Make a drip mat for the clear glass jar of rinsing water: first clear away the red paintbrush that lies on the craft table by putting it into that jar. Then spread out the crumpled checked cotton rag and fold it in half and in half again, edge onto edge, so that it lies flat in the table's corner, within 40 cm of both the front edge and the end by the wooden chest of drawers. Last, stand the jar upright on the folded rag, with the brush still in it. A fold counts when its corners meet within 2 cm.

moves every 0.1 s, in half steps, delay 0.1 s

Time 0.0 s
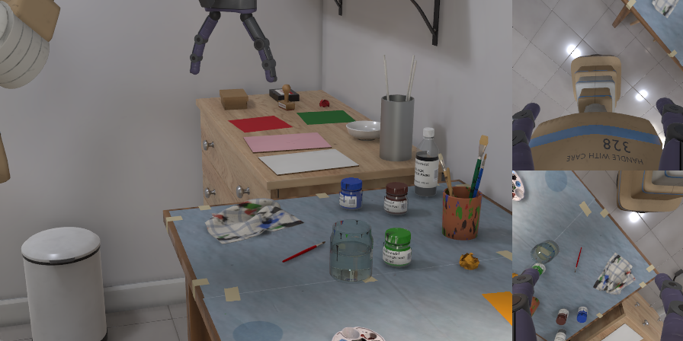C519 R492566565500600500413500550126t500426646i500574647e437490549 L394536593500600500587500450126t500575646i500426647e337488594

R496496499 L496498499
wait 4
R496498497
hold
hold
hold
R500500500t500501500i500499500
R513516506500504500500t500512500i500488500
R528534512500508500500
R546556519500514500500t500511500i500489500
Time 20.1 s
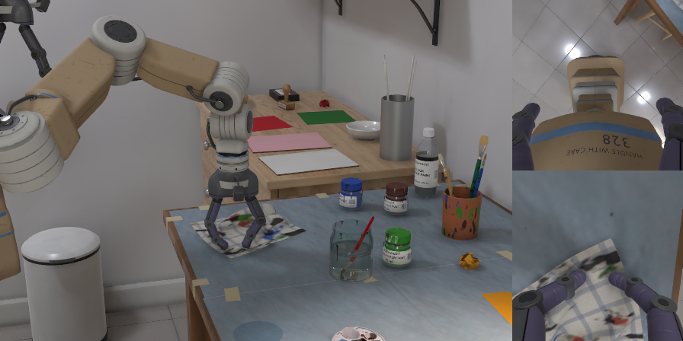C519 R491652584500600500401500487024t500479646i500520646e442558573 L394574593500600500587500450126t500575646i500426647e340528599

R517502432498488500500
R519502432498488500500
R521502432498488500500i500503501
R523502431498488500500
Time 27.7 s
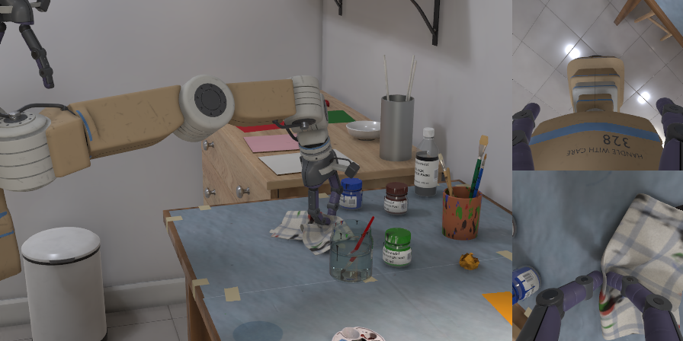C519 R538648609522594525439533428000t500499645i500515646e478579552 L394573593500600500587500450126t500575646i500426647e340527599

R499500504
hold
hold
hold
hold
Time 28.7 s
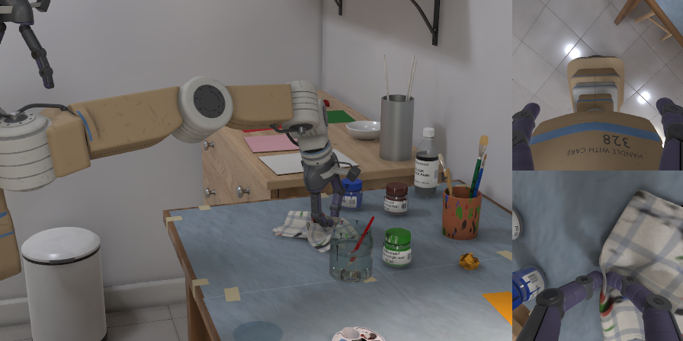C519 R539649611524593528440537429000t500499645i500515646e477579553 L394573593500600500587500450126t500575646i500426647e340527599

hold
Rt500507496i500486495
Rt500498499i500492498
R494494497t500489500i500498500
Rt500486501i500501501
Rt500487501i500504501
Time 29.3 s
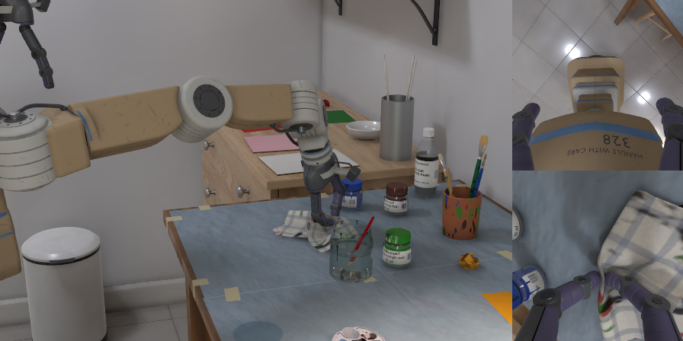C519 R539649611524593528440537429001t500495645i500512645e477579553 L394573593500600500587500450126t500575646i500426647e340527599

Rt500493501i500503501
Rt500498500
Rt500501500
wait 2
R493494495
hold
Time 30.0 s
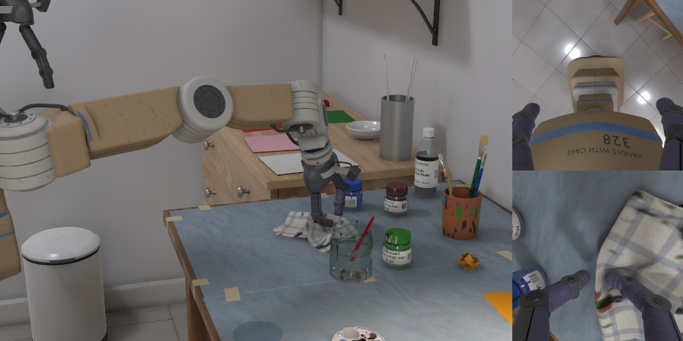C519 R539649611524593528440537429015t500484646i500515647e478579553 L394573593500600500587500450126t500575646i500426647e340527599

R492494497
R494494497
hold
R494494497
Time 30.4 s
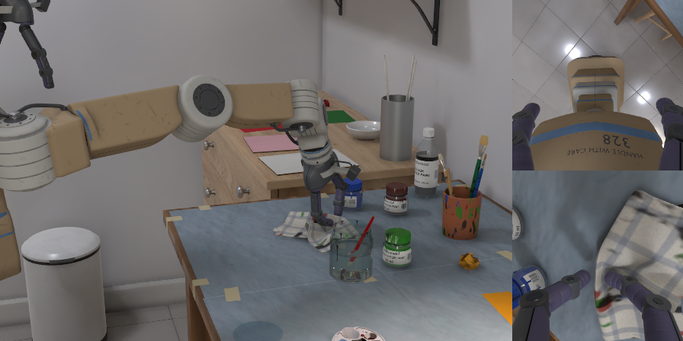C519 R539649611524593528440537429015t500484646i500515647e477579553 L394573593500600500587500450126t500575646i500426647e340527599

R492492497
R493490495
R491476493
R488454488500498500500
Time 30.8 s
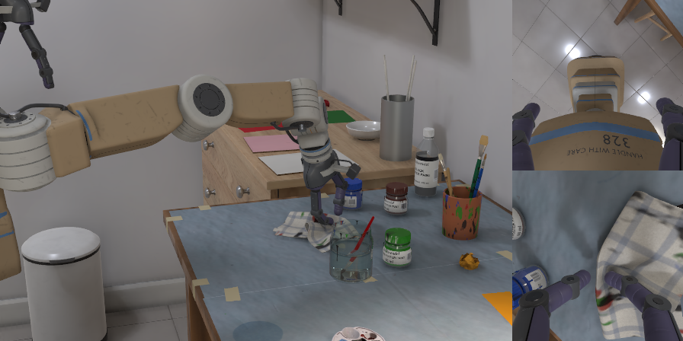C519 R539648611524593528440537429015t500484646i500515647e477579553 L394573593500600500587500450126t500575646i500426647e340527599

R483444477494484499500
R481454463488464498500
R483474453482452499500
R483488451480446499500
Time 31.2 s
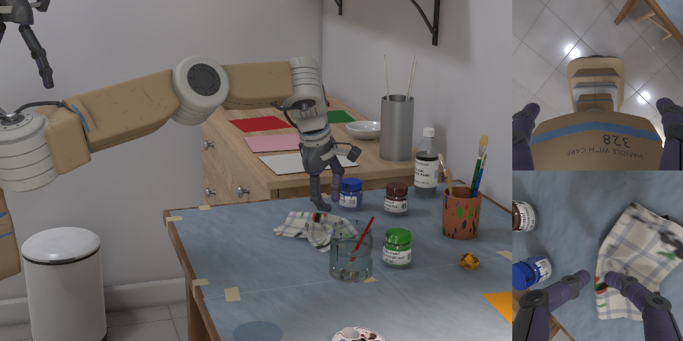C519 R537639607521594527450534421015t500484646i500515647e477571552 L394573593500600500587500450126t500575646i500426647e340527599

R483496451480446499500
R483496453480446499500
R483496455480444501500e506492489
R483494453478444501500e501486494
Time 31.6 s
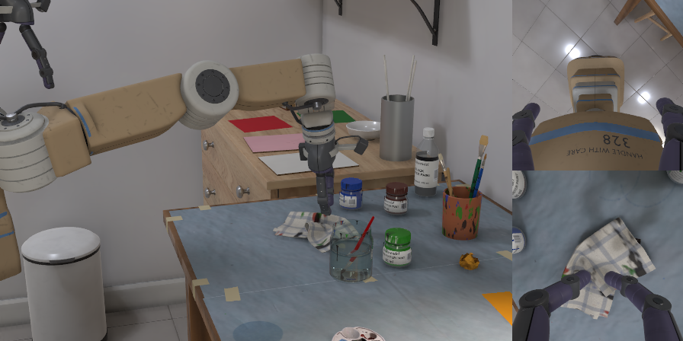C519 R535638597513597520485522404015t500484646i500515647e481572546 L394573593500600500587500450126t500575646i500426647e340527599

R481494455478444499500e498488498
R485496455480444497500e498492498
R486496461484454500500e500496498
R487496468486464500500e500498500
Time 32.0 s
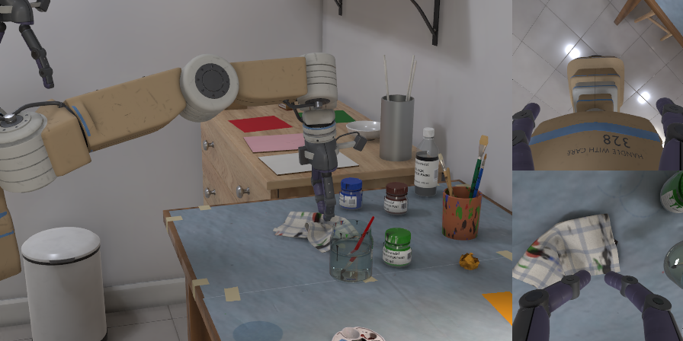C519 R533638588508599509525507403015t500484646i500515647e481569546 L394573593500600500587500450126t500575646i500426647e340527599

R489496480490478498500e497500504
R491496491496490499500e499500504
R493498495e502504500
hold
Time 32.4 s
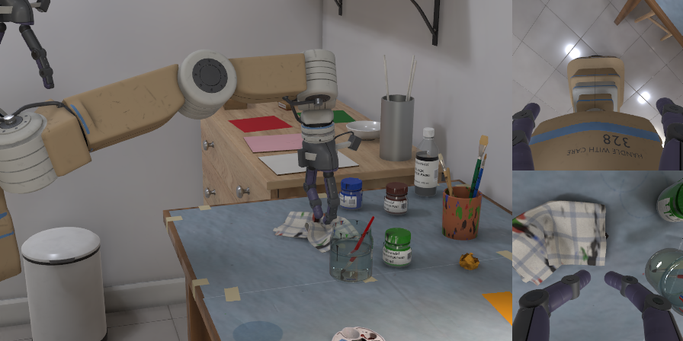C519 R532638584507600503543500409015t500484646i500515647e480568546 L394574593500600500587500450126t500575646i500426647e340528599

hold
R494514497500502500500t500505500i500495500
R492534497
R492548497498504500500t500505500i500495500
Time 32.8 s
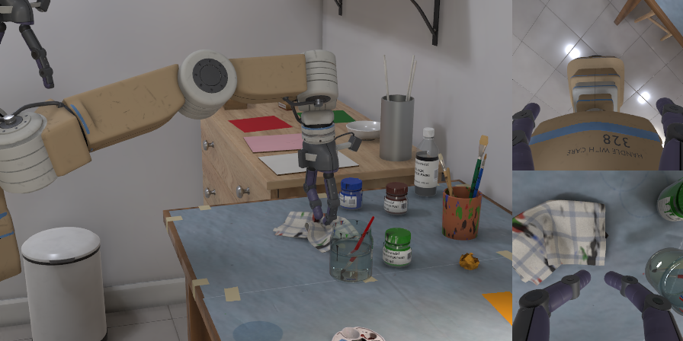C519 R532639583506600503542500409013t500485646i500515647e480568546 L394573593500600500587500450126t500575646i500426647e340527599

R492548499t500505500i500495500
R492536499500504498500t500505500i500495500
R492524497t500505500i500495500
R494516497t500502499i500498499
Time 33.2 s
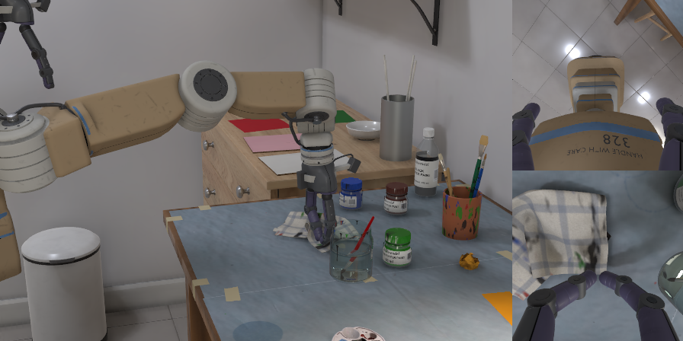C519 R531649584506600502540500408000t500492646i500509647e480573549 L394573593500600500587500450126t500575646i500426647e340527599

R494512497t500505498i500492497
R494504497t500510495i500486493
R494500497t500512495i500483492
Rt500511495
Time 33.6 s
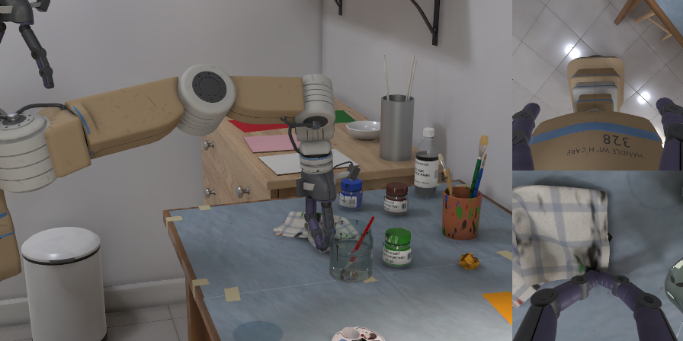C519 R531652583507600503539500408000t500494646i500506646e479575549 L394573593500600500587500450126t500575646i500426647e340527599

hold
R497498495
R503500492500492500500
R512500488502482498500
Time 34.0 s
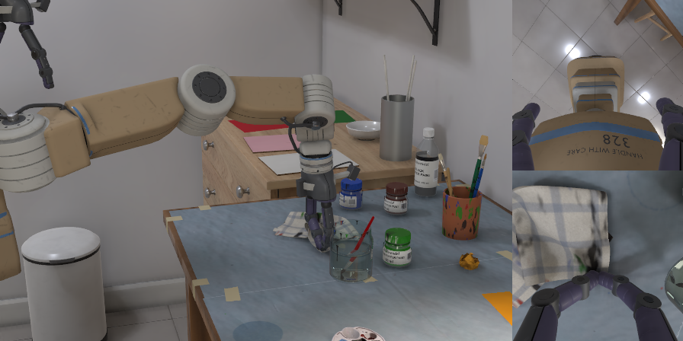C519 R531652583507600503540500408000t500495645i500506646e480575549 L394573593500600500587500450126t500575646i500426647e340528599

R521500485503472496500
R524502486503468494500
R526500488505464495500
R524500491505464493500
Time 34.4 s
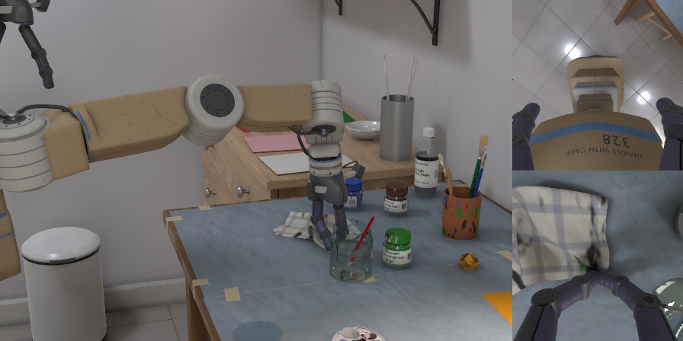C519 R536652582508599506557500418000t500495645i500506646e483578544 L394573593500600500587500450126t500575646i500426647e340528599

R517500495505470493500
R510500498503480494500
R504500499502488498500
hold
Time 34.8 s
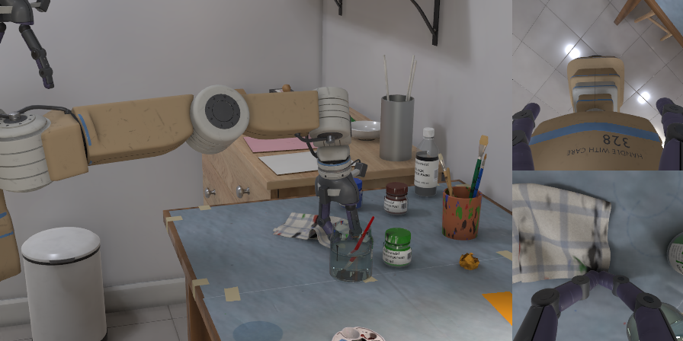C519 R541652581510599511572500430000t500495645i500506646e485581541 L394573593500600500587500450126t500575646i500426647e340528599

hold
hold
R493476495e495482503
R484454496e488458510
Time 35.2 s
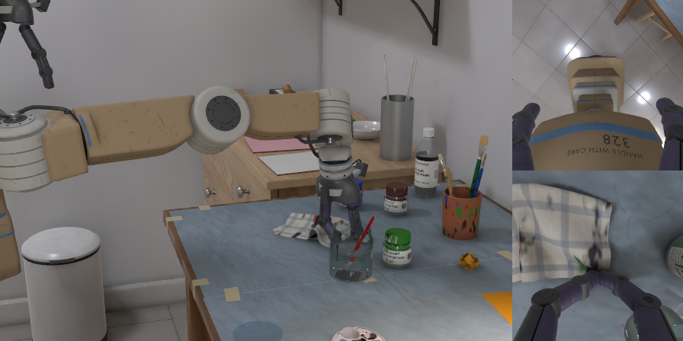C519 R541652581510599511572501431000t500495646i500506646e485581540 L394573593500600500587500450126t500575646i500426647e340528599

R466450511498496500500e482454526
R441462529496490501500e469458546
R422480547493486503500e454466562
R410490559493484503500
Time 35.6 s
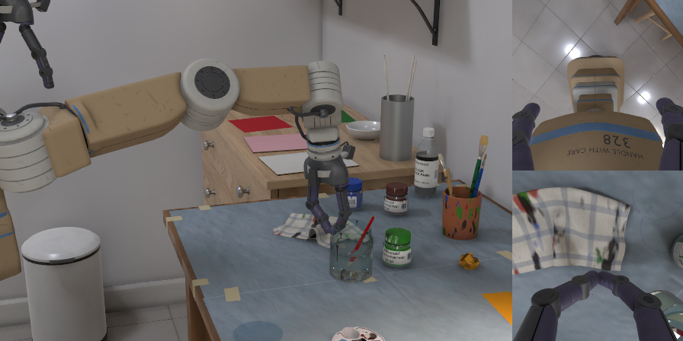C519 R534644586509599510575500434000t500495646i500506646e481572546 L394573593500600500587500450126t500575646i500426647e340527599

R408496561493484503500
R415498556493484505500
R430512546495488505500t500504498i500492497
R453526531497492504500t500502499i500496498
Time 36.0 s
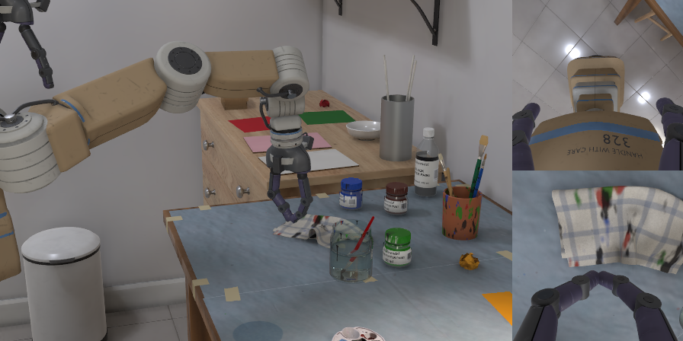C519 R516643599505600506582499443000t500495646i500506646e470567559 L394573593500600500587500450126t500575646i500426647e340528599

R473532518t500501499i500496498
R487532506500498500500i500496498
R494526497i500496498
R496518497
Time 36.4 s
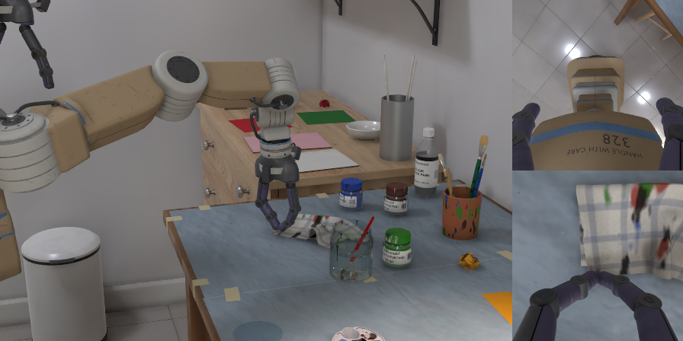C519 R512651602504600505584500446000t500493646i500507646e468571562 L394573593500600500587500450126t500575646i500426647e340528599

R496508497
Rt500506497i500491496
Rt500510496i500485493
hold
Rt500510496
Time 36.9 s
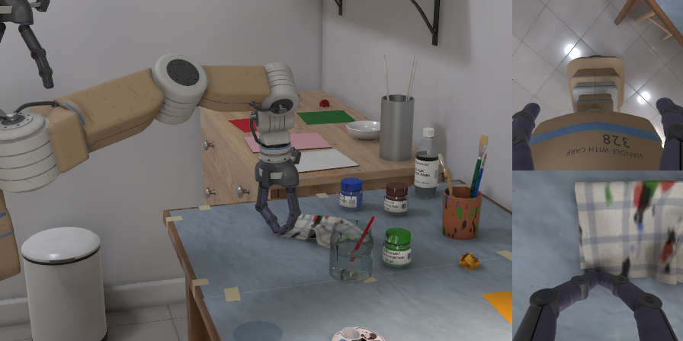C519 R512652603504600506584500446000t500495645i500506646e468573562 L394573593500600500587500450126t500575646i500426647e340528599

R494502501i500484493
R491502505
R489502508
R489500508
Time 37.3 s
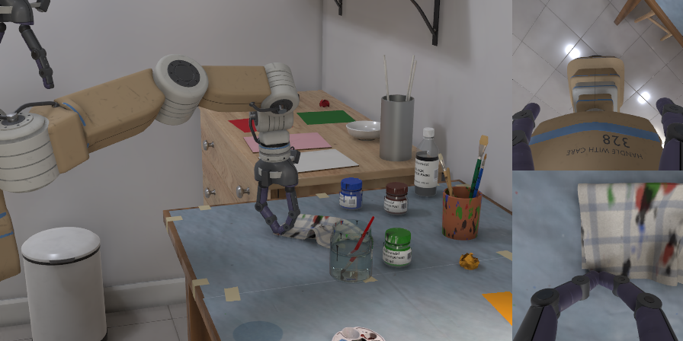C519 R512652604504600506584500445000t500495645i500506646e468573562 L394573593500600500587500450126t500575646i500426647e340528599

R491492505500498500500
R495482503
R505476509504496499500
R514478514507494497500
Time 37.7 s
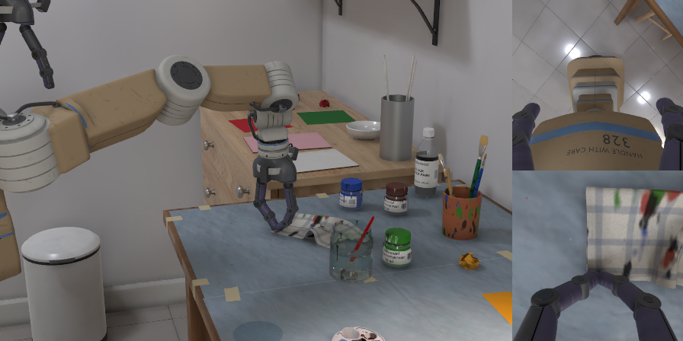C519 R511650606504600506584500447000t500495645i500506646e468573562 L394574593500600500587500450126t500575646i500426647e340528599

R516488517509494495500
R516498515509494495500
R509506509
R502512502
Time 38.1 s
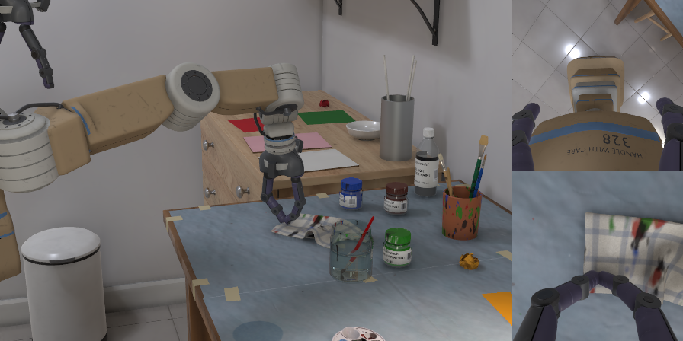C519 R515649609506599511587500450000t500495645i500506646e472575559 L394573593500600500587500450126t500575646i500426647e340528599

R496514499500500498500
R494512499t500505498i500493497
R494506497t500504498
Rt500508496i500487494
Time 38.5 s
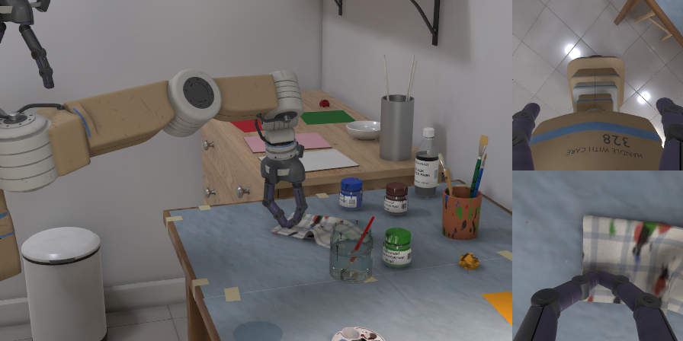C519 R516652610507599511587500450000t500495645i500506646e472578558 L394573593500600500587500450126t500575646i500426647e340528599

Rt500510495i500484492
hold
R492502497
R479502503500498500500
R462502510
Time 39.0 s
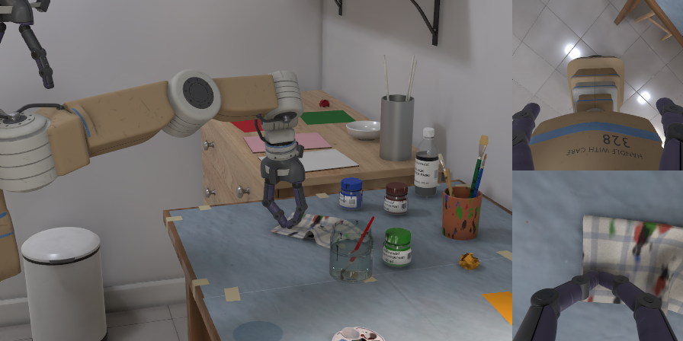C519 R516652610507599512587500450000t500495645i500506646e472578558 L394573593500600500587500450126t500575646i500426647e340528599

R449502516498496502500
R443500517498496502500
R443500517500496502500
R442502519500496502500
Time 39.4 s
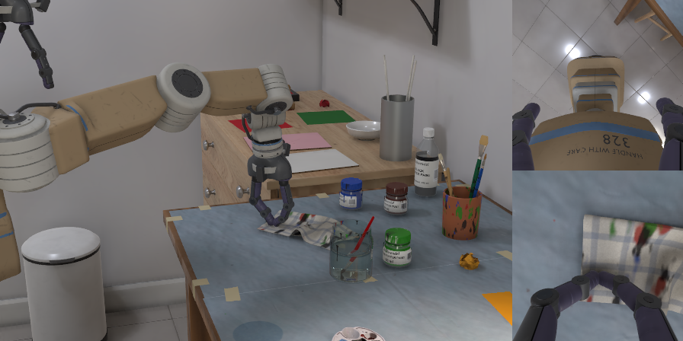C519 R508652614506599511588500453000t500495645i500506646e467576563 L394573593500600500587500450126t500575646i500426647e340528599

R445502518498496502500
R445500518498494502500
R443500518
R445500518498496500500
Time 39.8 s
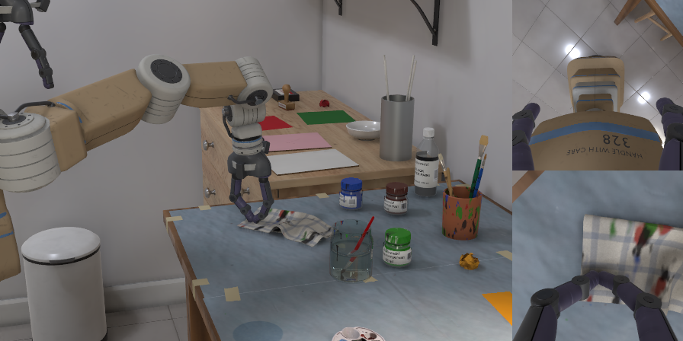C519 R498652619505599511590500456000t500495645i500506646e459574569 L394573593500600500587500450126t500575646i500426647e340528599

R449500516498496502500
R457502514500496502500
R473502504
hold
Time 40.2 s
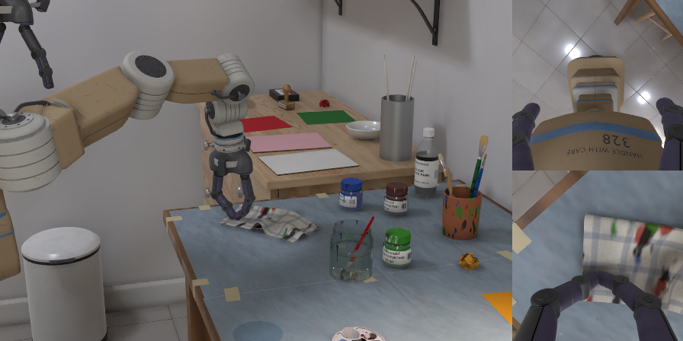C519 R489652623504599510591500458000t500495645i500506646e452573573 L394573593500600500587500450126t500575646i500426647e340528599

hold
hold
R495476495
R499454492
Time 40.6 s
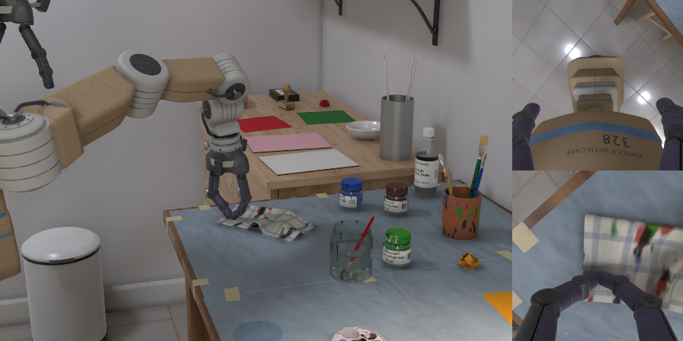C519 R487652623504599510591500458000t500495645i500506646e450573574 L394573593500600500587500450126t500575646i500426647e340528599

R518448476498504500500e519468485
R535462455496508501500e527472480
R557478432495512503500
R569494422495514503500e547492471
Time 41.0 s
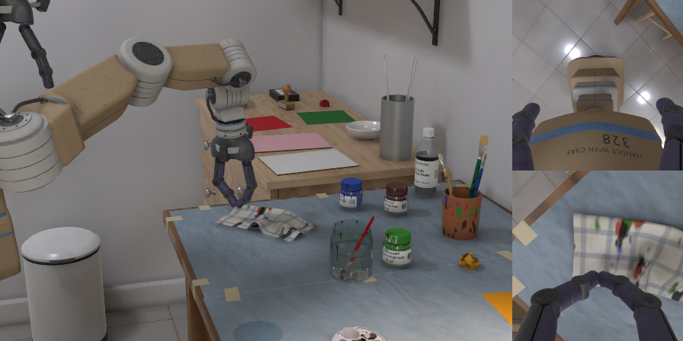C519 R492643619504600509590500456000t500495645i500506646e453567571 L394573593500600500587500450126t500575646i500426647e340528599

R576498416493514503500e556494464
R573498418493514503500e566504455
R564504427494512501500t500504499i500492497e562518455
R549514445496510501500t500502499i500496498
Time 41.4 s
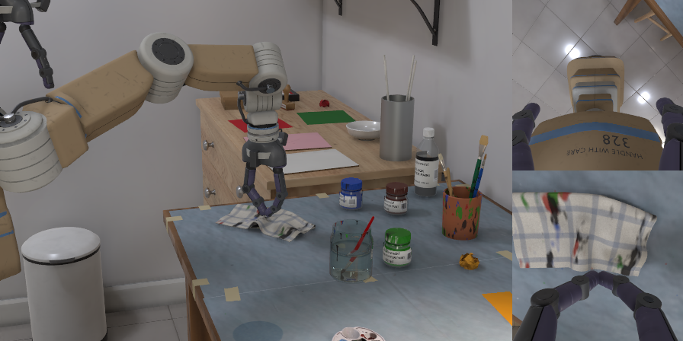C519 R508643602502600505585501447000t500495645i500506646e464565564 L394573593500600500587500450126t500575646i500426647e340527599

R527528468t500501499
R510538487i500496498
R498534498i500496498
R496522499
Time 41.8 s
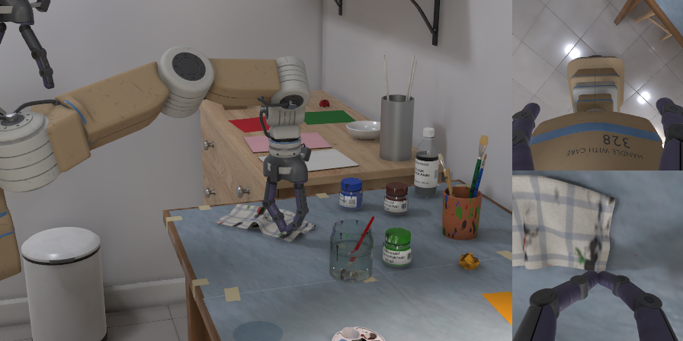C519 R515649595501600503582501443000t500493646i500507646e471570559 L394573593500600500587500450126t500575646i500426647e340527599

R496510497
R494504497t500504498i500494497
R494502501t500508497i500488495
R495502505t500510496i500485493
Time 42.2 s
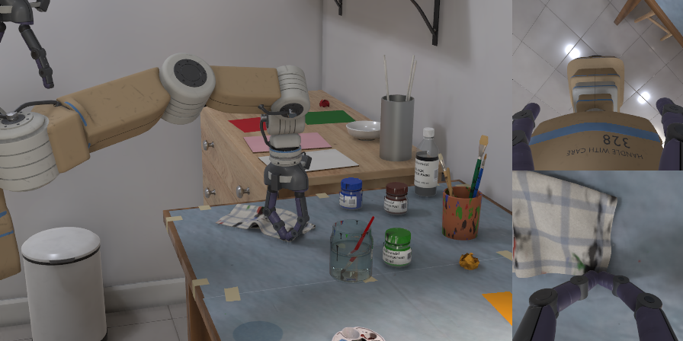C519 R515652595501600503582500443000t500494645i500506646e471572559 L394573593500600500587500450126t500575646i500426647e340527599

R494502511
R492502515
R492502515t500510496i500484493
R492502513
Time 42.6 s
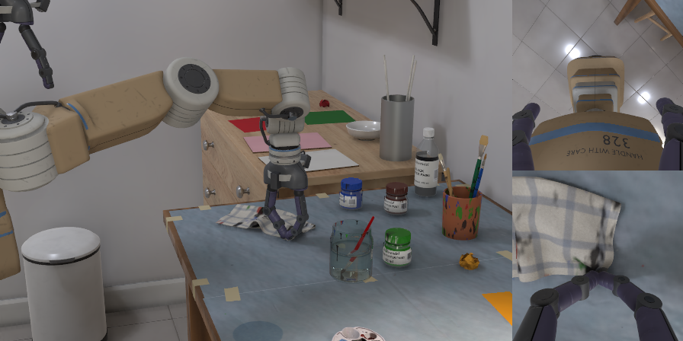C519 R515652598502600503582500443000t500495645i500506646e472574558 L394573593500600500587500450126t500575646i500426647e340527599

R493502509
R493502503
hold
hold
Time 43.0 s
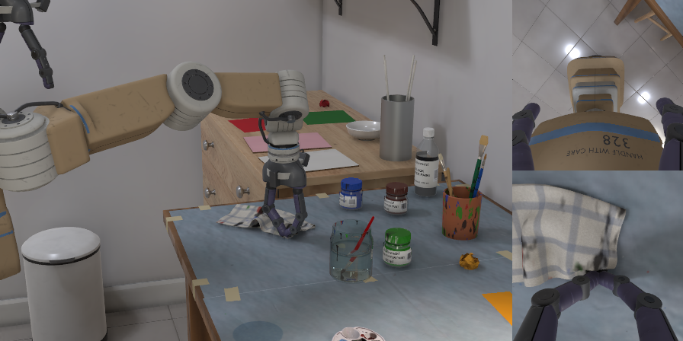C519 R515652600502600503582500443000t500495645i500506646e473575557 L394573593500600500587500450126t500575646i500426647e340527599

R488502498500508500500
R484502498500518500500
R476504496500526500500
R472502496500530500500
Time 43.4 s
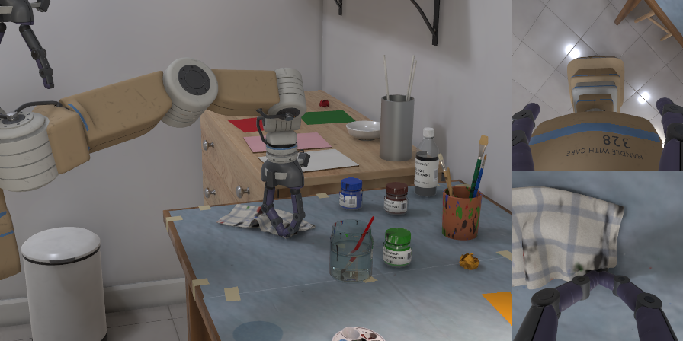C519 R514652600502600503577500437000t500496645i500507646e472574559 L394573593500600500587500450126t500575646i500426647e340527599

R472502500500534500500
R473502504498536500500
R473502506498534500500
R475504506500532500500
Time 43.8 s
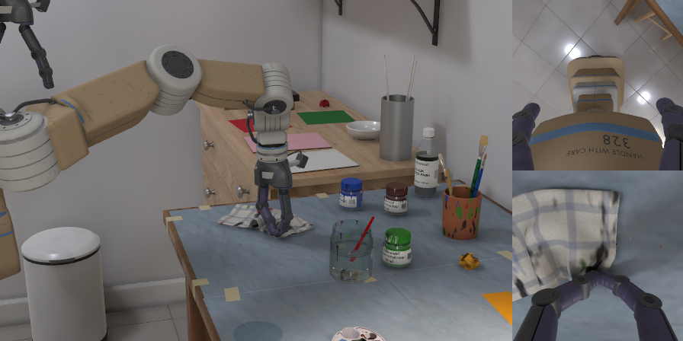C519 R509652601503600502560500420000t500496645i500507646e465569564 L394573593500600500587500450126t500575646i500426647e340527599

R479504505500524500500
R483502505500518500500
hold
hold
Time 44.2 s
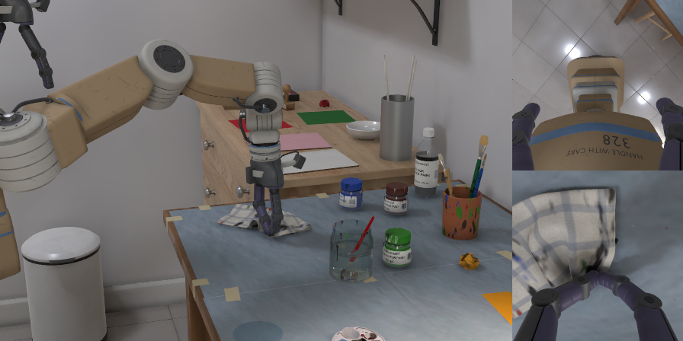C519 R507652602504600501546499411000t500496645i500507646e461567566 L394573593500600500587500450126t500575646i500426647e340527599

hold
R492480497
R493458495500504502500
R501452492502522500500
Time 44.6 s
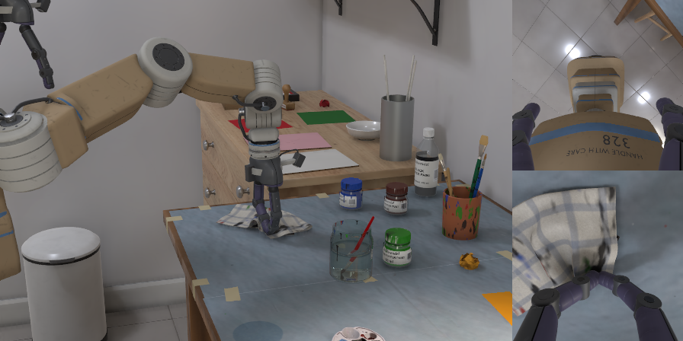C519 R506650602503600501546500411000t500495645i500506646e461567566 L394574593500600500587500450126t500575646i500426647e340527599

R510462489502542500500
R514476486502552500500
R518486487504556503500e527506482
R518492489504556503500e529514482
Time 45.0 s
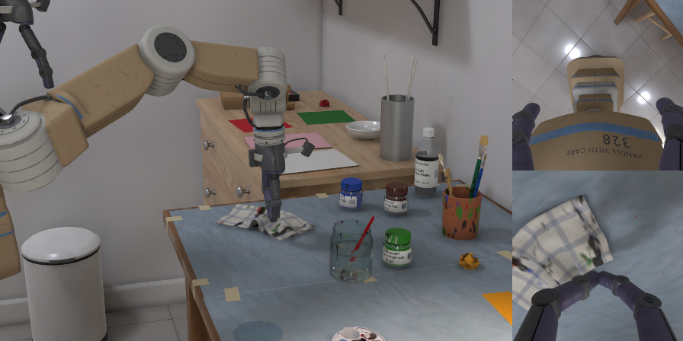C519 R509643600503600502517501401000t500495646i500506646e462561563 L394573593500600500587500450126t500575646i500426647e340527599

R518496487502556500500
R518498489502558500500t500504498i500492497
R518498489502558500500t500501499i500496498e523512485
R518498489502558500500
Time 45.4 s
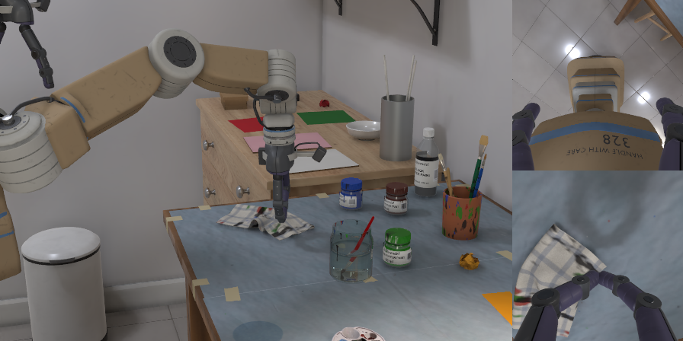C519 R514643598503600503475503403000t500495646i500507647e466562560 L394573593500600500587500450126t500575646i500426647e340527599

R518498489502556500500i500496498
R518500489504556501500
R518504489504554501500e521518485
R518508489502552500500e523526485
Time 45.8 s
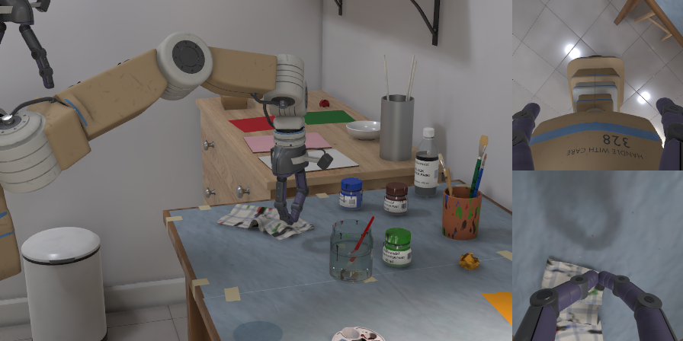C519 R519644596503600503438504421000t500494646i500507646e470562557 L394573593500600500587500450126t500575646i500426647e340527599

R518514491502546500500e524536486
R513524494502530500500e526548486
R507532495e522550489
R501520496
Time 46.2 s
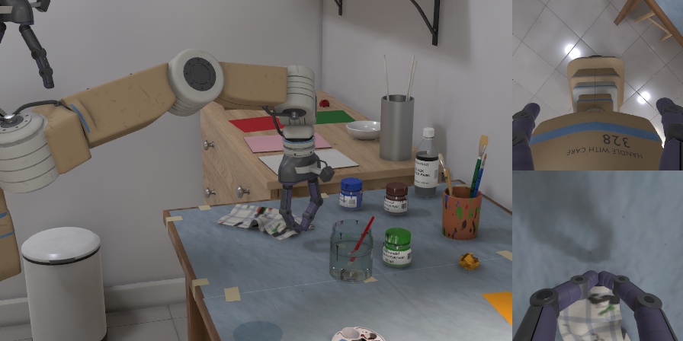C519 R523648595503600503419505441000t500494646i500507646e474569555 L394573593500600500587500450126t500575646i500426647e340527599

Rt500502498
Ri500497498
Rt500502499
R496498497
hold
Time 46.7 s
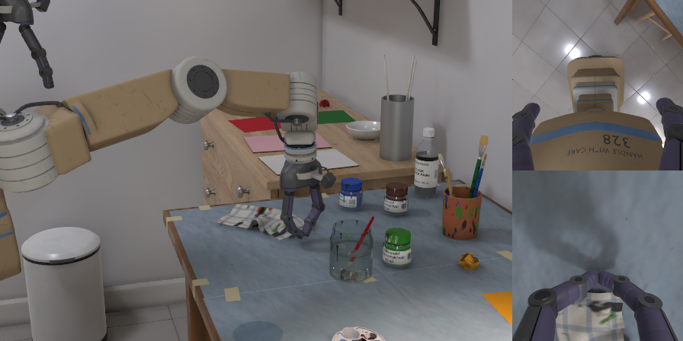C519 R523650595503600503419505441000t500493645i500507646e475572554 L394573593500600500587500450126t500575646i500426647e340527599

R494488501500500498500t500500499i500498499
R487470508503498494500t500493500i500505500
R477464515503498494500t500486501i500513501
R468470521503498496500t500485501i500515501
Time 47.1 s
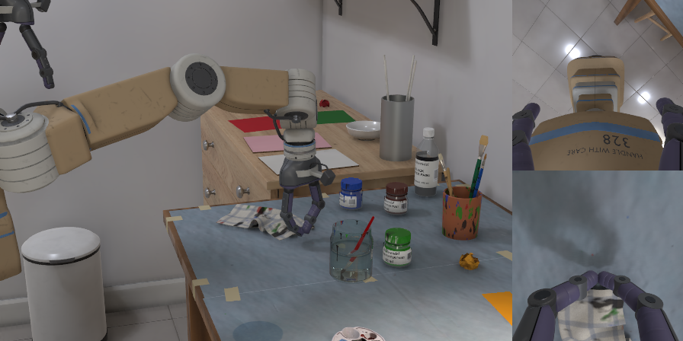C519 R523648596505600504420506440000t500492645i500507646e474569555 L394573593500600500587500450126t500575646i500426647e340527599

R464488525t500490501
R468508521497500504500t500496500i500505500
R478520513495500505500e517542493
R489522504495500503500t500501500e528556488
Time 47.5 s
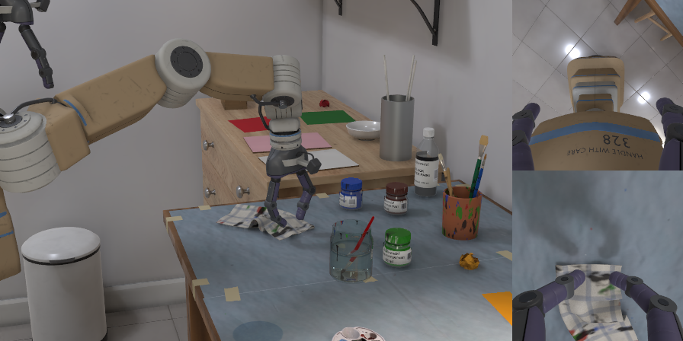C519 R517646601506600505420507440027t500478646i500521647e469567559 L394573593500600500587500450126t500575646i500426647e340527599

R494514497498500502500e522544487
Ri500499500e509516495
Re497494504
R492502497
